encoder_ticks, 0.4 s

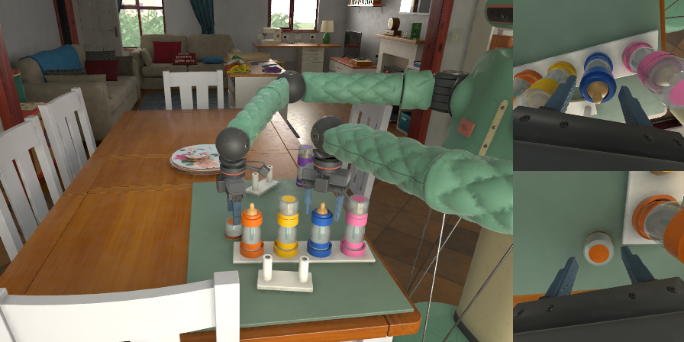R joints 89 27 -96 89 -91 84 -122, 846 -35 859, 0 0 -100, -6 100 0, 67. L joints 95 41 -98 122 -89 84 -46, 633 89 914, 0 0 -100, -81 58 0, 66. Torso joints 591. Base. Camera 958 870 1393, -17 -90 -40, -98 19 1
3065,2356,956,3059,1014,2998,662,67,3134,2517,938,3432,1034,3009,1530,66,591,0,0,2048

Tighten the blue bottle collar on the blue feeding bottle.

3064,2356,956,3059,1014,2998,662,67,3142,2518,932,3433,1037,3004,2115,66,591,0,0,2048
